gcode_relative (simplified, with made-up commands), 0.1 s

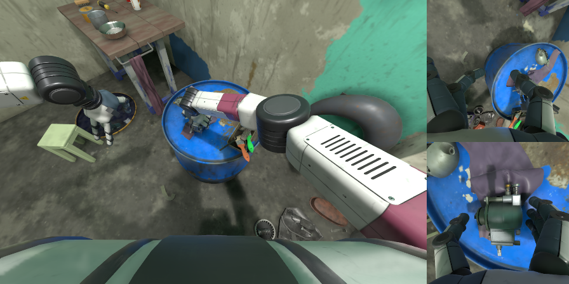R 781 88 61, 35 4 -94, -31 -94 -15, 106, tips 0 -63 145, 23 61 146, 0 61 147, -23 61 146. L 658 339 238, 33 7 -94, 84 -47 26, 45, tips 0 32 145, 23 -103 129, 0 -31 146, -23 -100 131. Camera 330 0 663, 47 0 -88, 1 -100 0

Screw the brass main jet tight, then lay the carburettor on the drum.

T1 G91 G1 X-1.9 Y-0.5 Z6.1 A0.0 B0.0 C0.0 S105.9
T2 G91 G1 X0.0 Y0.0 Z0.0 A0.0 B0.0 C0.0 S45.3
